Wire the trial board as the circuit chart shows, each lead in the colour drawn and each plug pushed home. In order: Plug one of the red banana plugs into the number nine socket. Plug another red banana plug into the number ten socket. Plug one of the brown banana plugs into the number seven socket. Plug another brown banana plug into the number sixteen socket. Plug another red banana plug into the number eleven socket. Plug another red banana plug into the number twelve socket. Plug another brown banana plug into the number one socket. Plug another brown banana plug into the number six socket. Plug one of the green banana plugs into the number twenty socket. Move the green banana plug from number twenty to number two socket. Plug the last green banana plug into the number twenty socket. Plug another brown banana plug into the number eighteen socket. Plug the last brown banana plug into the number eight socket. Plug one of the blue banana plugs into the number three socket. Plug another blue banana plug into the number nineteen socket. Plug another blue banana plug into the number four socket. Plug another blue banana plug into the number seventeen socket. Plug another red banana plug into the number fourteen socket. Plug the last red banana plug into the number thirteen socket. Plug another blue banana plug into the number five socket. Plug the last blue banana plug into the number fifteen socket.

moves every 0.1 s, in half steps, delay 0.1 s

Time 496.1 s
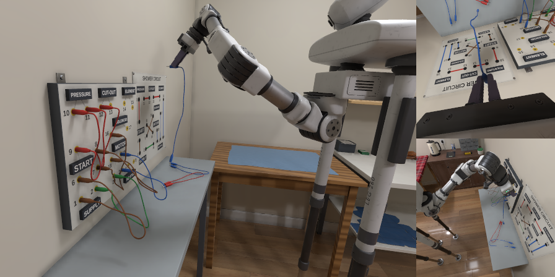C514 R460487497443582508486500401010e517487419

hold
hold
hold
hold
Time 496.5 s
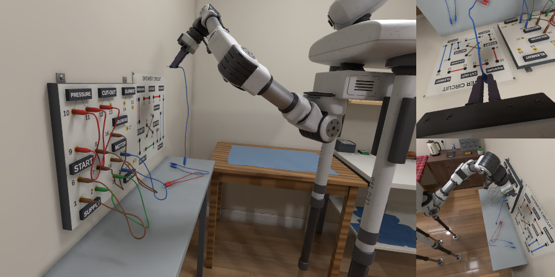C514 R460487497443582508486500401010e517487419

hold
hold
hold
hold
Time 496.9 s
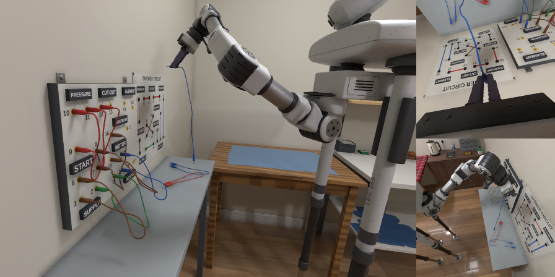C514 R460487497443582508486500401010e517487419

hold
hold
hold
hold
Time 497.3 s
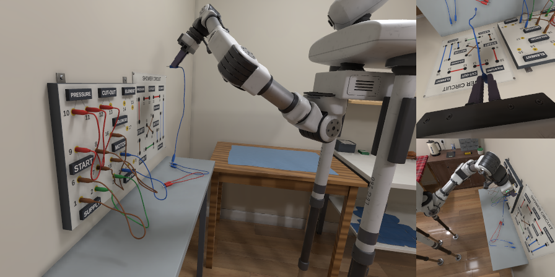C514 R460487497443582508486500401010e517487419

hold
hold
hold
hold
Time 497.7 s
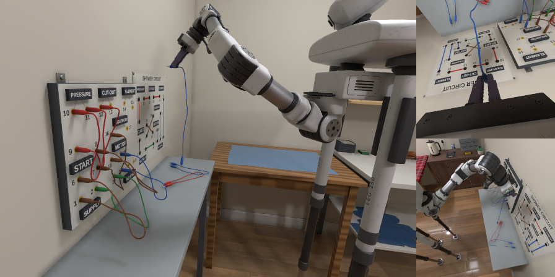C514 R460487497443582508486500401010e517487419

hold
R491522478
R483548453
R476570434499500498500
